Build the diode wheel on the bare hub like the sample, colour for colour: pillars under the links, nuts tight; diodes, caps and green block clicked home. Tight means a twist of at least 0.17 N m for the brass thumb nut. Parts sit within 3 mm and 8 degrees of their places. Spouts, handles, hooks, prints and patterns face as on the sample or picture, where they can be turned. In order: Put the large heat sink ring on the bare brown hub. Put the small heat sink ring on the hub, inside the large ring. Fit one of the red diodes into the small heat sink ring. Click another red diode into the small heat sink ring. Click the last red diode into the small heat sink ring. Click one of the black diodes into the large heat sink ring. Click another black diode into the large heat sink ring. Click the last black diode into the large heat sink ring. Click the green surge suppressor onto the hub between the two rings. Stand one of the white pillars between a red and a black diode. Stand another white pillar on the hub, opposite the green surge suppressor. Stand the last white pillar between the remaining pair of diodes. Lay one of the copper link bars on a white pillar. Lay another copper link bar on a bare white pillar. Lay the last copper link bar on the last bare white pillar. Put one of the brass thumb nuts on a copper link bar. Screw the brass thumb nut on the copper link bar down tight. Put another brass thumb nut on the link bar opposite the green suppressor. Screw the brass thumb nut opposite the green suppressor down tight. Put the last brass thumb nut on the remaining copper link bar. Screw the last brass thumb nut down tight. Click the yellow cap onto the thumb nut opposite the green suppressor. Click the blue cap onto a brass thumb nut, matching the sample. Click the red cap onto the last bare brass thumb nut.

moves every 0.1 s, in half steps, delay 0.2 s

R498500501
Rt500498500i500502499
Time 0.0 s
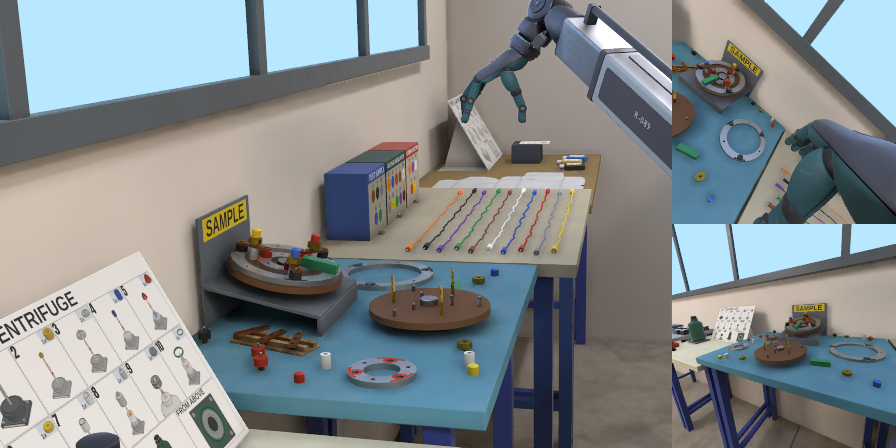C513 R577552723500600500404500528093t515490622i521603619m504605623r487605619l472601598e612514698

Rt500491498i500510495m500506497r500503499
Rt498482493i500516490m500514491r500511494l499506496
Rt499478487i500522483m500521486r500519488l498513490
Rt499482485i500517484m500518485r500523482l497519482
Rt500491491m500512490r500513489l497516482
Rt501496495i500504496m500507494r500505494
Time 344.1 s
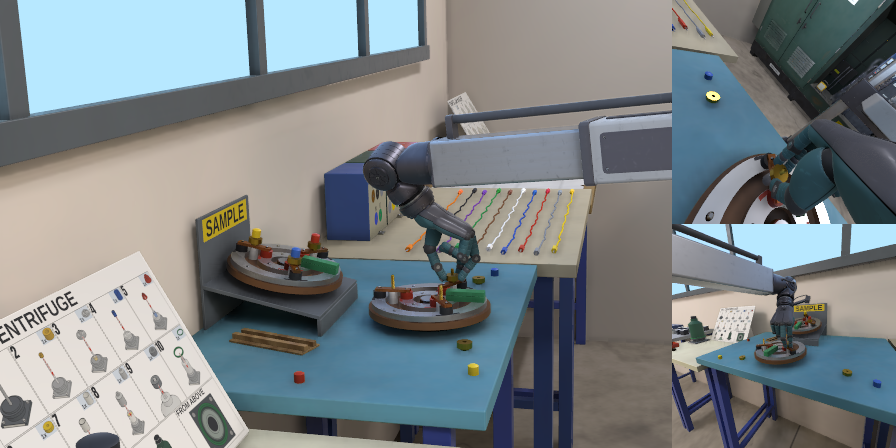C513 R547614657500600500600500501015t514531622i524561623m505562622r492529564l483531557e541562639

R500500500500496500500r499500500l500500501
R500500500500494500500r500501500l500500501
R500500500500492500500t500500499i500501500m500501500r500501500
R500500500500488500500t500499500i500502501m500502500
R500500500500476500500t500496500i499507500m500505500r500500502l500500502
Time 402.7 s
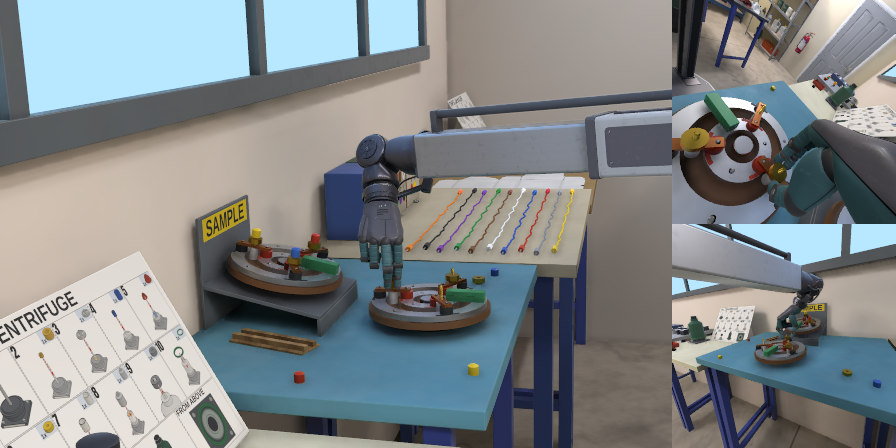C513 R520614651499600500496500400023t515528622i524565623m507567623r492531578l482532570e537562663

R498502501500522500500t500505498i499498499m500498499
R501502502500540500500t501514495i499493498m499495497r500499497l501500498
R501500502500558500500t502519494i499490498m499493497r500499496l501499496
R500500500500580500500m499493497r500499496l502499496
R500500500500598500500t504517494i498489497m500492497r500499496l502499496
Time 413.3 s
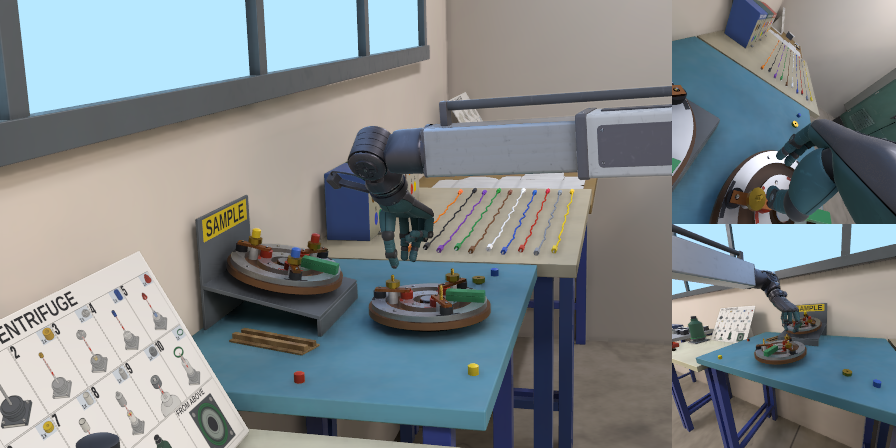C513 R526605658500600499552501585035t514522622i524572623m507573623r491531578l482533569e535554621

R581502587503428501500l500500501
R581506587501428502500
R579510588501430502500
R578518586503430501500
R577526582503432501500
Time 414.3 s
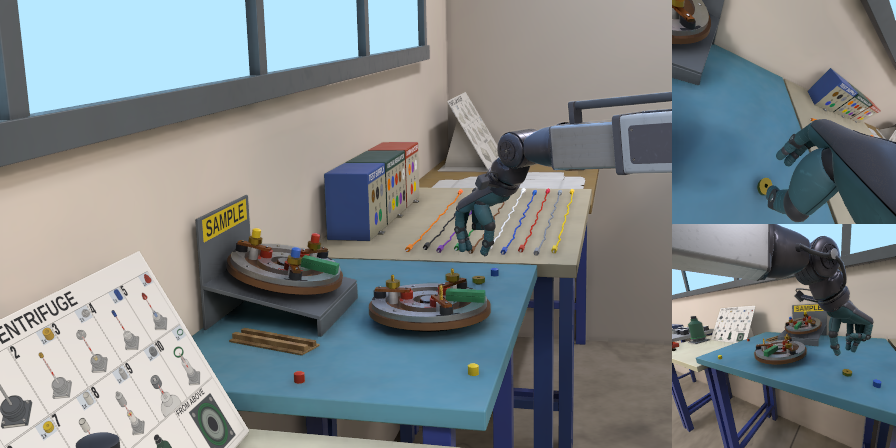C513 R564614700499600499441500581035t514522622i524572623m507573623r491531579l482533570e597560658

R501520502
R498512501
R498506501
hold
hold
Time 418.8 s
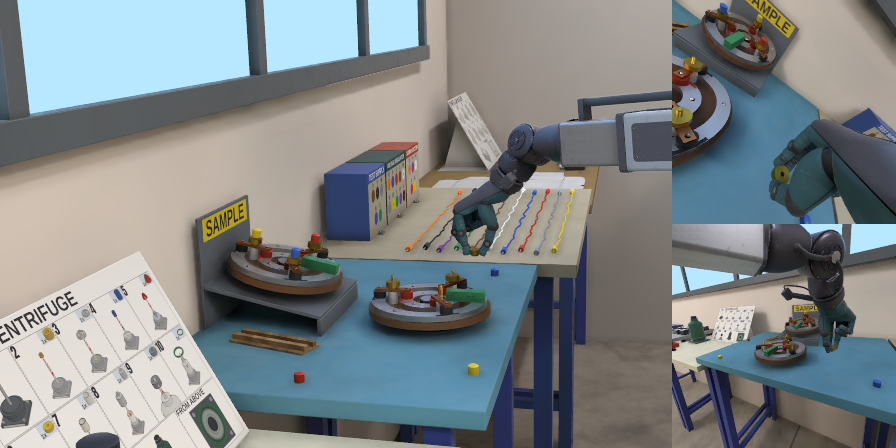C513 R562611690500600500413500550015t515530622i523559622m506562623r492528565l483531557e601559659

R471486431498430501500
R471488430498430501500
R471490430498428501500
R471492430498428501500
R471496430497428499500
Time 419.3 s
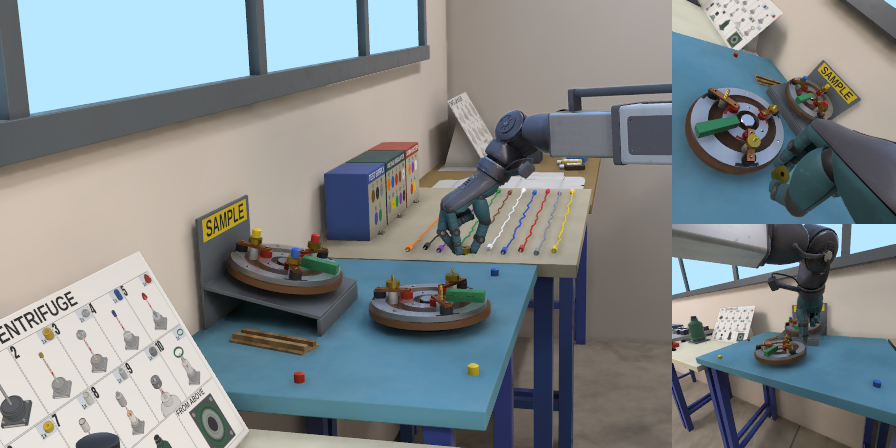C513 R554606669500600500402500481015t515530622i523559622m506562623r492528565l483531557e596554658

R470498428497428499500
R468500428498428501500
R471500430498430501500
R471500431499430498500
R471502431499430498500
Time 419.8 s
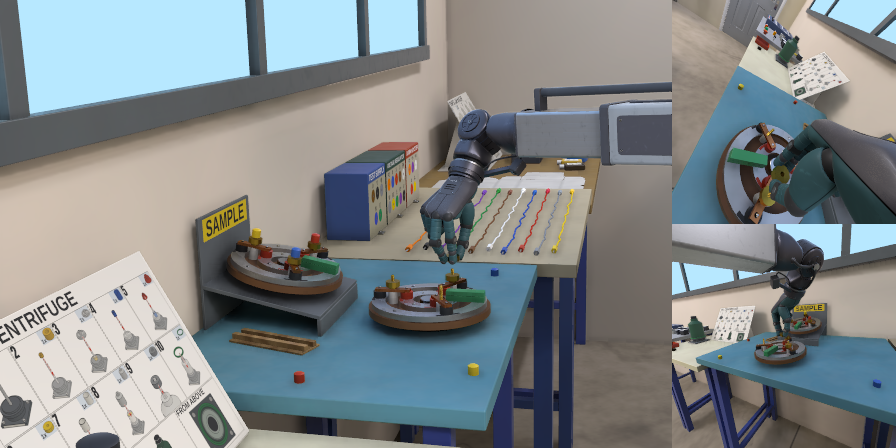C513 R546604649499600500436500423015t515530622i523559622m506562623r492528565l483531557e581553655

R475502441497440499500
R480504452497452499500t501517494r500501498
R484508463499462498500
R487510473499472498500
R493510483499484498500
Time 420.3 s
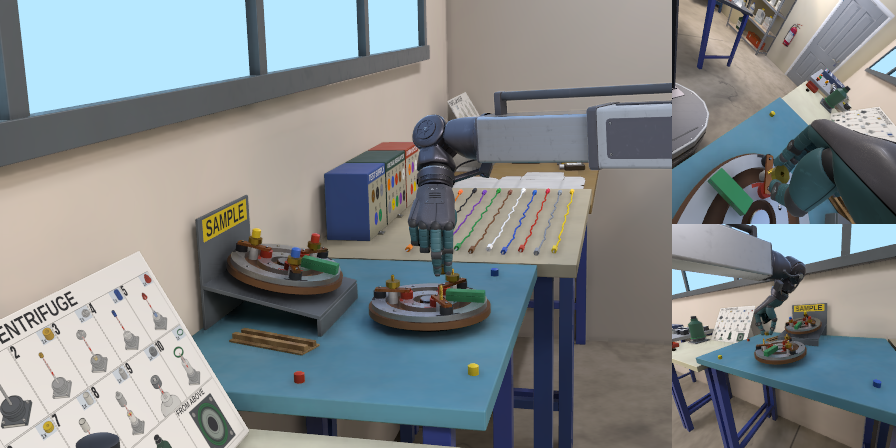C513 R540605633500600500486500401015t514530622i523559622m506562623r492529565l483531557e561553647

R497510490498492501500
R497508497498496501500
R498504501
hold
hold
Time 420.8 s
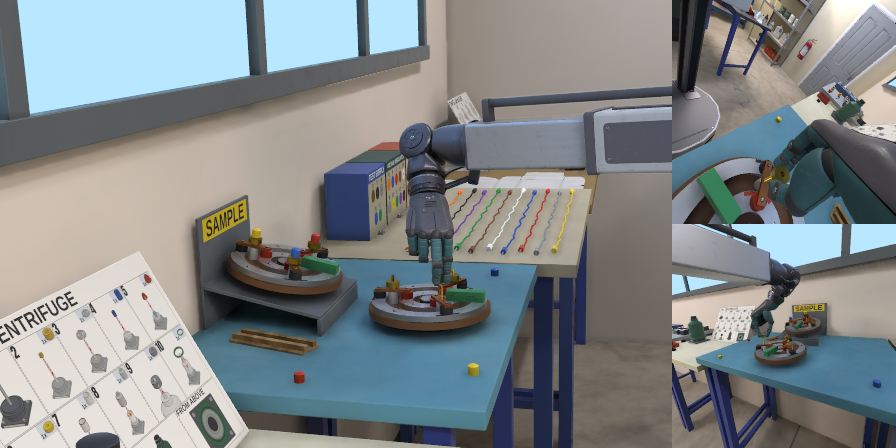C513 R539607630500600499498499400015t514530622i523559622m506562623r492529565l483531556e556556643

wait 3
R502504499502500499500
R504506499
R502506499
R501508502
R501510502
R498512501
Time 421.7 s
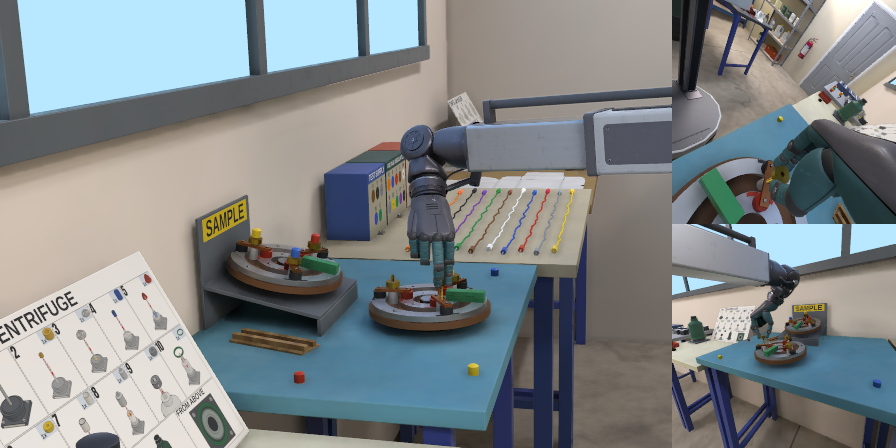C513 R540608630500600500498500400015t514530622i523559622m506562623r492529565l483531556e556557642

R498516501
R500516500
R500514500
R500512500
R498508501
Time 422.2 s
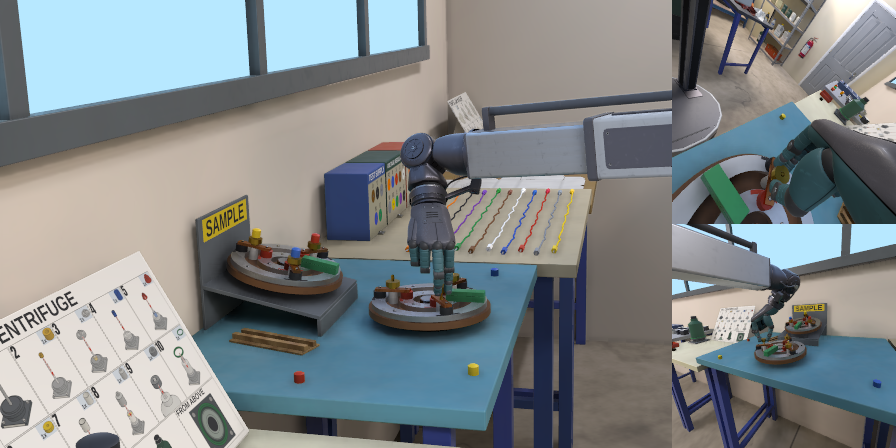C513 R540612630500600500498500400015t514530622i523559622m506562623r492529565l483531556e556560643

hold
hold
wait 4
R498504501500526500500
R498504501500556500500
R498502501500580500500
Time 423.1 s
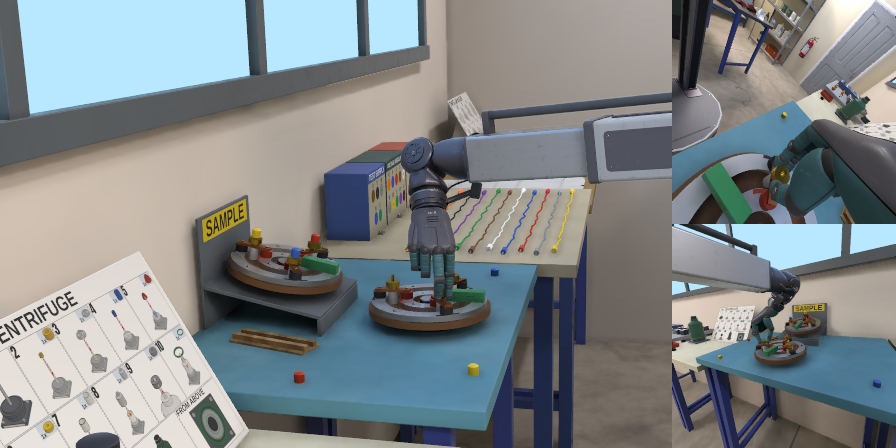C513 R540613630500600500498500400015t514530622i523559622m506562623r492529564l483531556e556561643

R497504499500598500500
R497504499500604500500
R496502501500606500500
R496504501503606501500
R496504501503606501500
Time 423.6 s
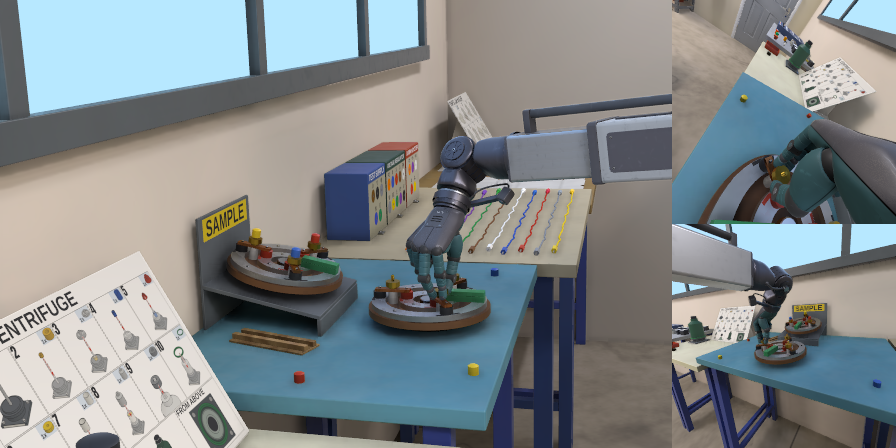C513 R539614629501600500430501429015t513530622i523558622m506562623r492529564l483531556e574561636

R499502503501606502500
R499502503501606502500
R497504503503602501500
R499504503502598499500t504516495m500489496r500500498
R499502503500598500500
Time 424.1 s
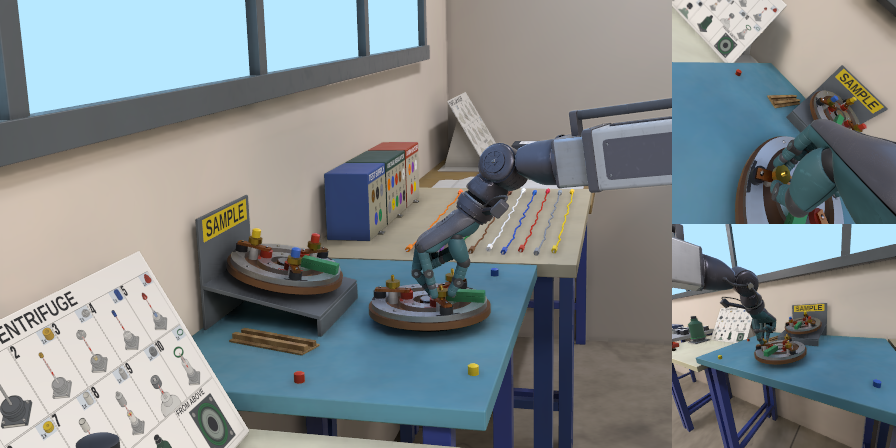C513 R538614629501600498402501520015t513530621i523558622m506562623r492529564l483531556e586560615

R499502503502600499500
R499504503502602499500
R499504503502604499500
R499502504502606499500
R499502504501606497500
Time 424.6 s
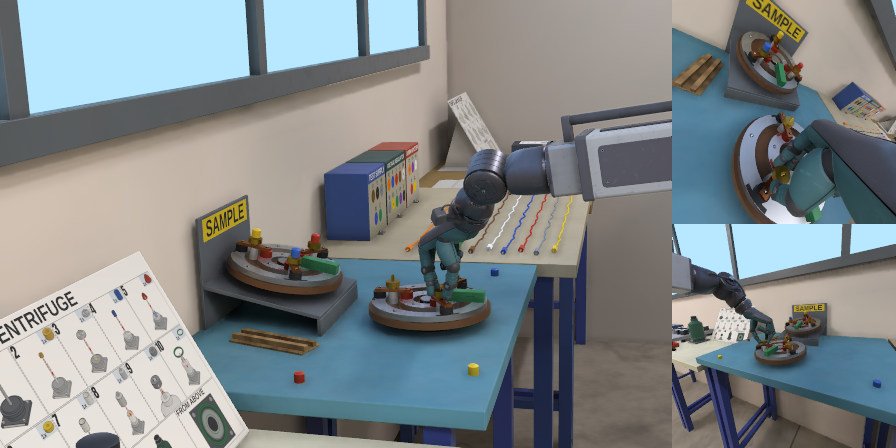C513 R538614630499600498458502591015t513530622i523558622m506562623r492529564l483531556e576560598

R501504502499608498500
R501504502499606498500
R501502502499606498500
R501504502499606498500
R500504500499598498500
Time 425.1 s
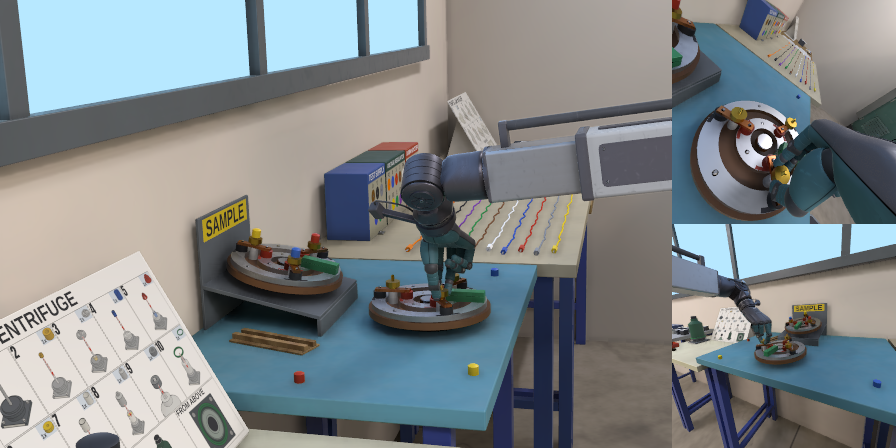C513 R539614631498600499545502589015t514530622i523558622m506562623r492529564l483531556e551561598

R500502500497584499500
R500502500497556499500
R498502501499524498500
R498502501499506498500t504517494m499490495
hold
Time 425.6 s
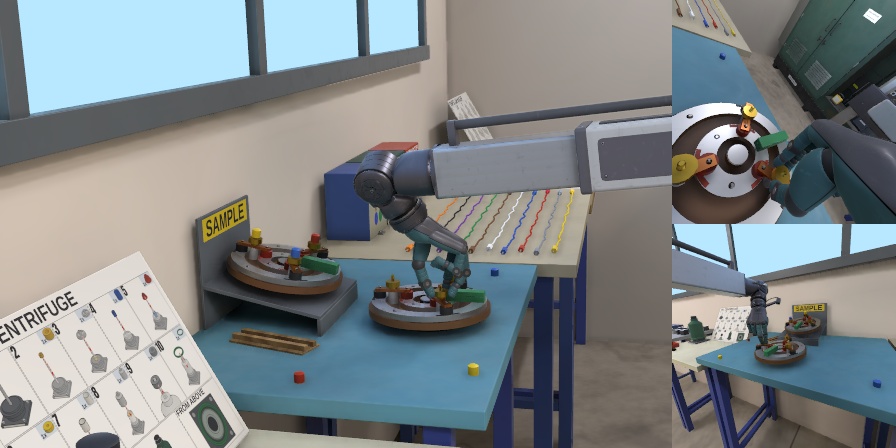C513 R539614631498600501597501524015t514530622i523558622m506562623r492529564l483531556e537561612

Rt504515495i499494498m500491496
R498502501500498500500t501507498i500497499m500496499r500500499
R498502501500496500500t499500500i500501500m500500501r500500499l499500500
R498502501500492500500t499499500m500501500r499500500l499500500
R498502501500488500500r499500500l501500500
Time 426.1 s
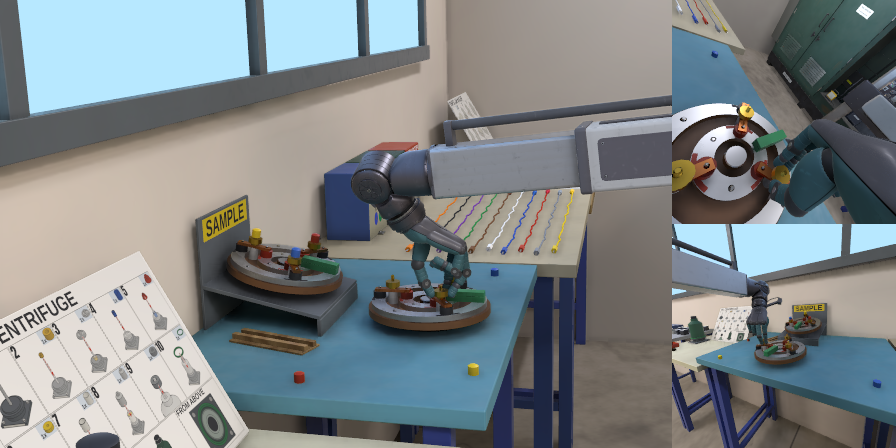C513 R539614631499600501598501519016t515530622i523559622m506562623r492529564l483531556e536561612

R498502501500474500500t500499499i499500500m500501499r501500500l501500500
R498502501500458500500t500498500i500501501m500502500r501500500
R500500500500436500500t500495500i500506501m500506500r500500502l500500502
R500500500499412498500i500509500r499501507l500499505
R500500500499398498500t501498500i500507500m500503500r499501506l500500509
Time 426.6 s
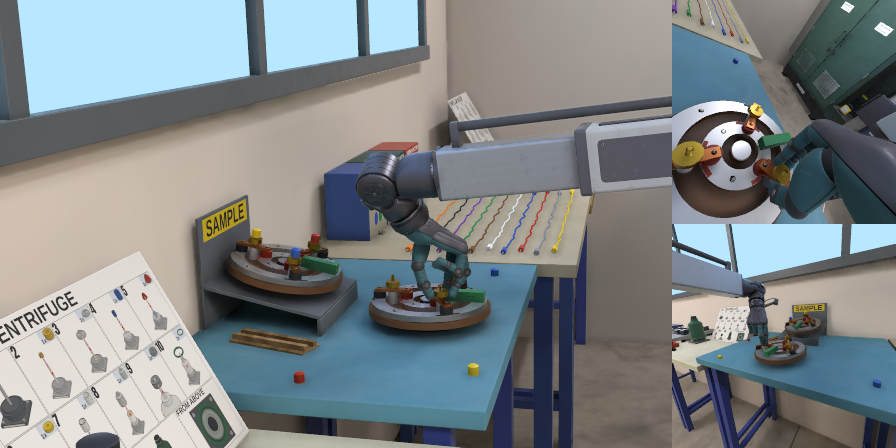C513 R539614631499600500592501539021t514527621i523562623m506565623r493529564l483531556e538562608

R501500502500396500500t501501501i500503500l500500506
R500500500501396502500t501502500i500500499r500501503
R500500500501396502500t500502500r500501503l500502507
R500498500501396502500r500501503
R500500500501394502500r499501503
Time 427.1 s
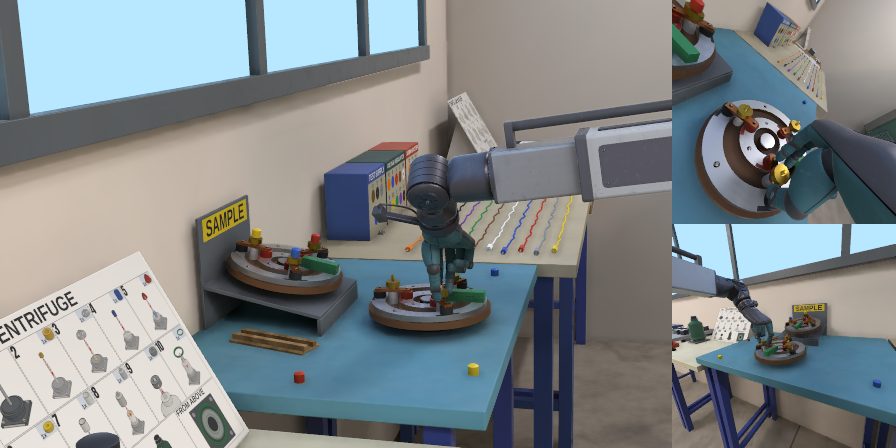C513 R539614631500600499525501597030t515525622i523570623m506569623r492530572l482530564e559561596

R500500500501396502500r499501502
R501500502501400502500r500500502
R498500501499402503500
R499500503499404503500
R499500503499402503500m501504501
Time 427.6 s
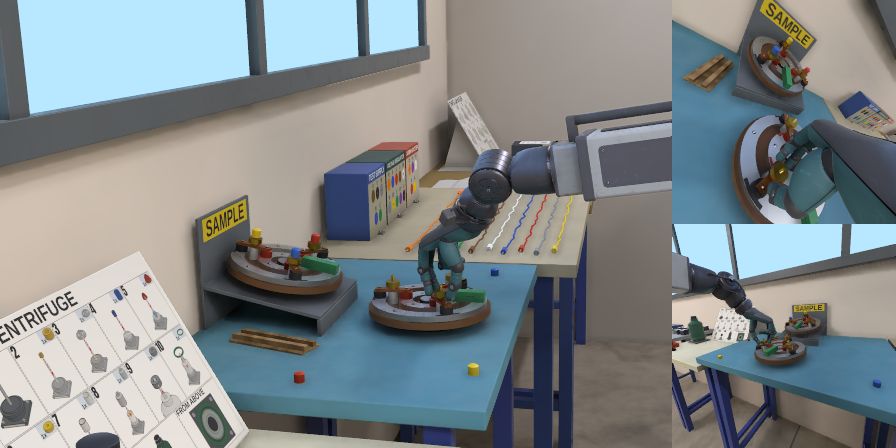C513 R539614630501600500434501575027t515526622i523569623m506567622r491532577l482532570e582560601

R499500503498398501500m500501500l500500501
R498500501498396501500
R496500501498396501500
R498498501496396501500
R498498501496394499500
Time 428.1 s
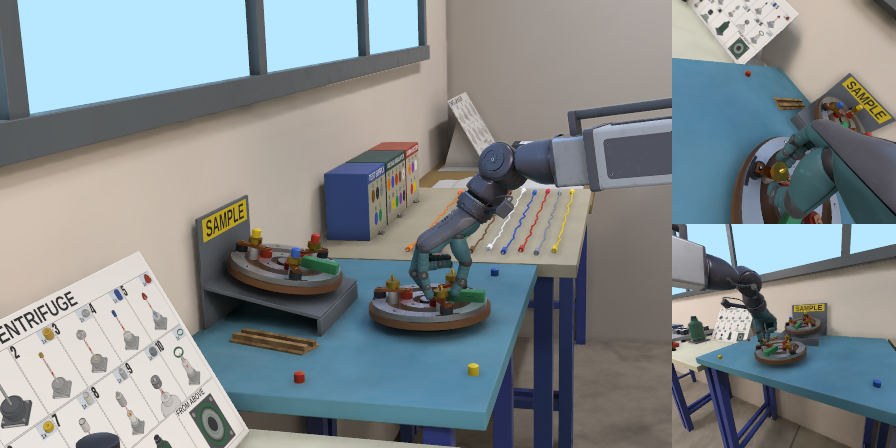C513 R539614630501600501401501490028t515526622i523569623m506569623r492531578l482532570e586561621

R499500503497394499500
R499500503497394499500
R500500500497394497500
R500500500499396496500
R498500501499400496500
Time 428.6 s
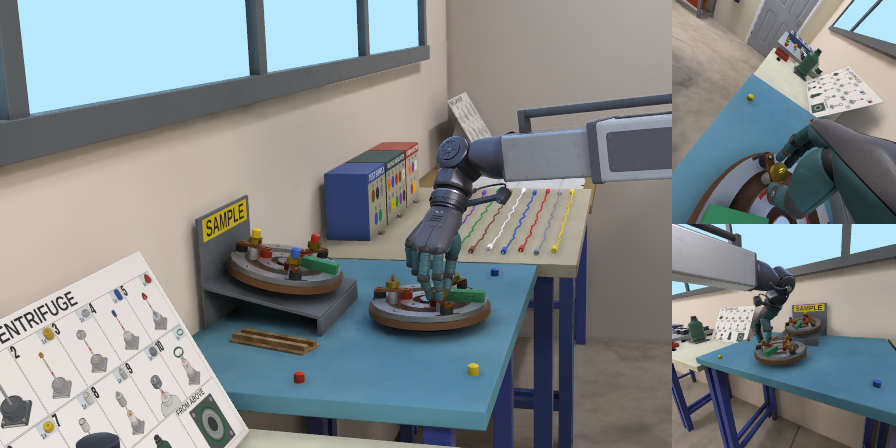C513 R539614630498600501454500411028t515526622i523569623m506569623r492531578l482532571e568561640

R498498501499412496500
R498498501499434496500
R500498500499468496500
R500500500499492498500
hold
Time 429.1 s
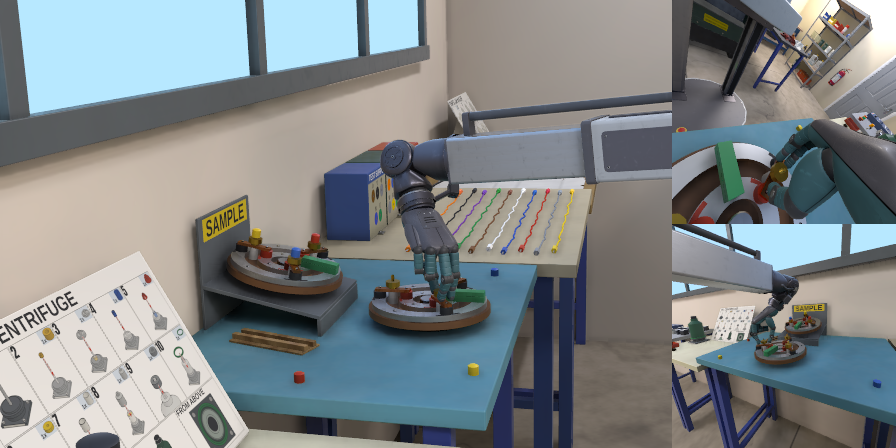C513 R539613630498600500531501405028t515526622i523569623m506569623r492531578l482532571e547561641

hold
R498500501499502498500t500503500i500499500m500497500
R500500500500504500500t500505500i500497500m500495500
R500500500500506500500m500495500
R500500500500508500500t500499500i500497500m500495500
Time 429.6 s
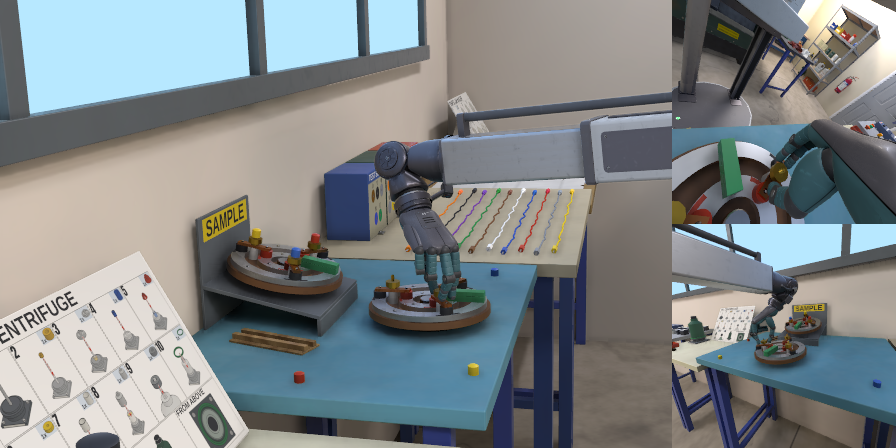C513 R539613630500600500538500408026t515527622i523569623m506568623r492531578l482532571e545561641

R498500501500514500500t500499500i500497500m500495500
R501500502500522500500m500495500
R501500502500538500500i500497500m500500499
R499502503500556500500i500497500m500500499
R499502503500578500500i500497500
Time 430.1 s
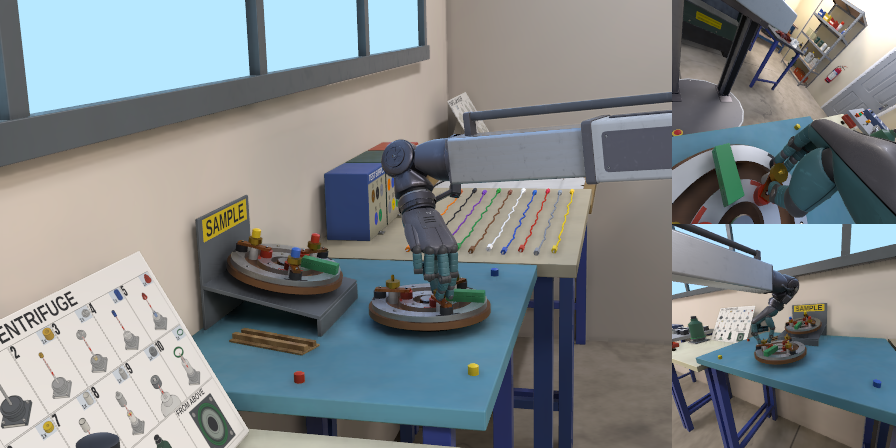C513 R539613630500600500524500403021t515527622i523564623m506563624r492531578l482532571e548561642

R500500500500594500500t501505499i500499500m500496499l501500500
R500500500501600502500t501512497i499496499m500493498r500499496l501500497
R499500503501602502500t502518494i499493498m500490497l502499496
R500500500501602502500t503518494i499492498m499490496r500499496
R500500500501602502500t503518494i499491498m499490496r500499496l502499496
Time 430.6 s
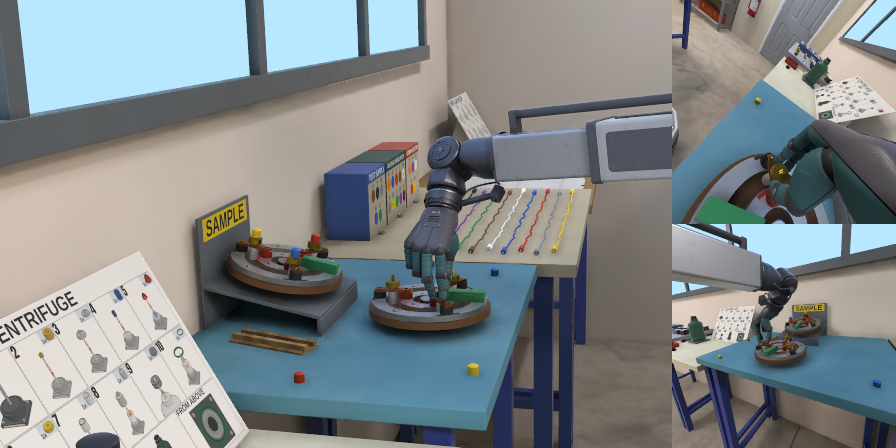C513 R539614630500600500446500416018t514530622i524563623m506562623r492531577l482532569e567561641

R500500500500604500500r500499496l501499496
R500500500500602500500r500499496l501499496
R500500500503602501500r500499496l501500496
R499500498503602501500r500499496l501500497
R499500498502600499500t502517494r500499496l501500497
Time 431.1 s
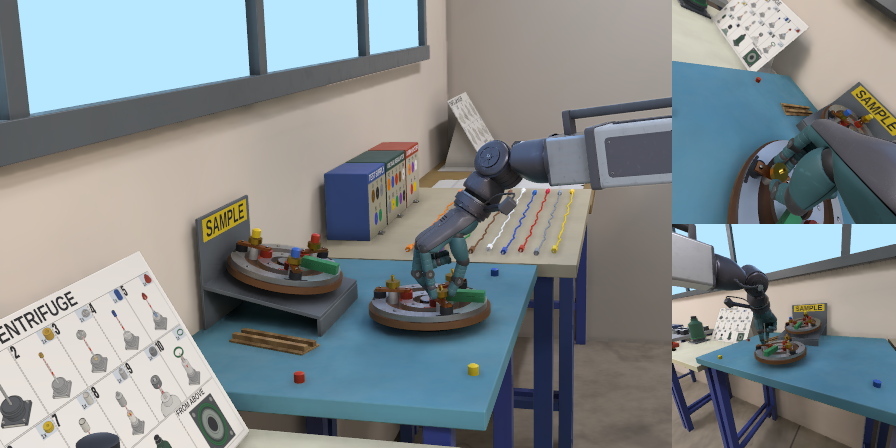C513 R539614630501600499400501497016t515531622i524563623m506561623r492529571l483530562e585561623

R497500499502598499500r500499496l500500498
R497500499504598499500
R497500499504600499500m500490496r500500497l500501499
R497500499502604499500
R498500501501604497500
